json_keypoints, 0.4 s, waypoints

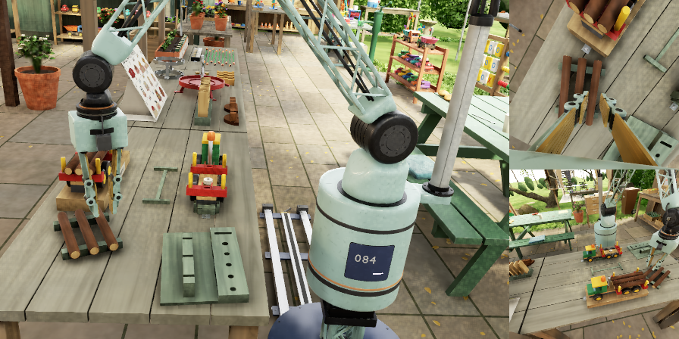R 189 -715 87, 0 1 -100, -49 87 1, 31. Base. Camera 1236 -369 667, -92 2 -40, -1 100 7
{"arm": {"points": [189.5, -716.5, 207.1, 201.8, -737.3, 86.9, 176.8, -693.2, 87.3]}, "base": [0.0, 0.0, 0.000]}

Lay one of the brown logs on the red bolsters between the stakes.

{"arm": {"points": [190.4, -716.7, 162.4, 202.5, -738.7, 42.4, 177.8, -694.5, 42.4]}, "base": [0.1, 0.1, 0.000]}
